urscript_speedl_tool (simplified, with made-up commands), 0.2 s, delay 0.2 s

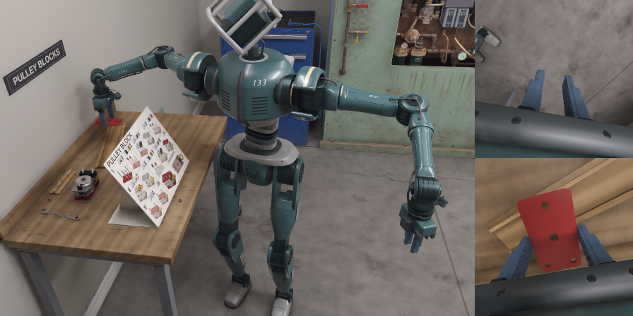R -622 916 1713, 0 100 1, -18 1 -98, 64. L 484 941 911, 0 100 0, 21 0 -98, 26. Base. Camera 1042, -2 56 83, 100 4 0

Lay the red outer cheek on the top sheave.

right: speedl(in_tool([0.111, 0.213, 0.001, 0.02, -0.02, 0.96]), a=5)
right: rq_move(127)
left: speedl(in_tool([0.000, 0.000, 0.000, 0.00, 0.00, 0.00]), a=5)
left: rq_move(194)
set_base([0.000, 0.000, 0.00])
